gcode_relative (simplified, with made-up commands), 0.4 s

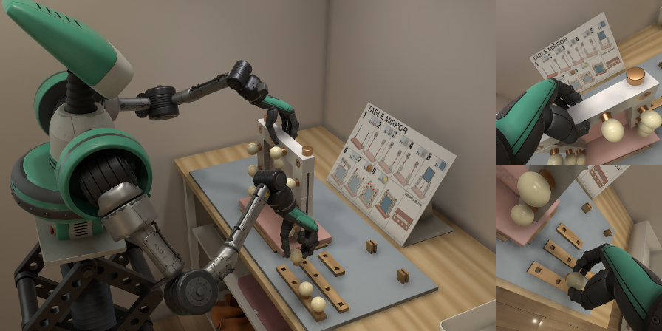R 468 -256 113, -24 -20 -95, 97 -8 -22, 26, tips 16 26 124, 24 67 125, 6 67 125, -9 40 59, -21 39 54. L 562 -1 301, 0 -19 -98, -100 0 1, 30, tips 16 -28 124, 21 -73 126, 4 -73 126, -12 -74 121, -27 -74 109. Base. Camera -106 -1275 1026, 35 80 -49, 91 -41 -2

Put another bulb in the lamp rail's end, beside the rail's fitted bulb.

T1 G91 G1 X18.6 Y30.1 Z67.6 A-0.8 B-27.1 C-0.2 S11.6
T1 M100 (ring) -0.5 1.5 -2.8
T1 M100 (little) -0.4 1.1 -1.2
T2 G91 G1 X0.0 Y0.0 Z0.0 A0.0 B0.0 C0.0 S15.3
